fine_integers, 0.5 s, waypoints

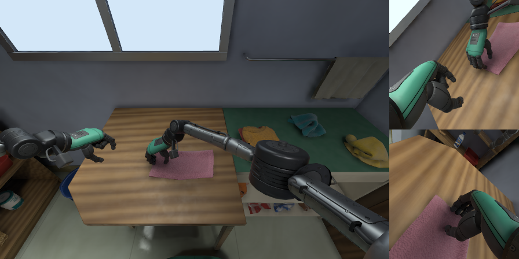R 491 153 800, -1 0 -100, 0 100 0, 34, tips 15 22 124, 21 71 125, 4 71 125, -12 72 122, -28 74 109. L 439 308 933, 12 -7 -99, -86 48 -14, 24, tips 15 -19 124, 15 -74 125, 6 -44 74, -10 -40 66, -22 -39 59. Base. Head 0 41. Camera 108 0 1375, 71 0 -70, 0 -100 0
49064,15277,80015,30,-31358,-63,3407,1520,2194,12426,2069,7064,12538,385,7138,12547,-1209,7225,12203,-2754,7389,10934,43901,30846,93284,-15507,26453,-1826,2430,1459,-1945,12425,1529,-7398,12531,608,-4350,7445,-992,-4015,6622,-2163,-3922,5945,0,0,0,-4,7225

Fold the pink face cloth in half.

49085,15001,79654,27,-31348,-34,1565,1623,3889,12027,2069,6239,12325,385,6601,12332,-1209,6524,12203,-2754,6689,10934,43931,30850,93265,-15508,26456,-1824,2416,1472,-1919,12427,1523,-7405,12529,569,-4365,7368,-996,-4031,6566,-2145,-3922,5950,-1,-7,1,-10,7225
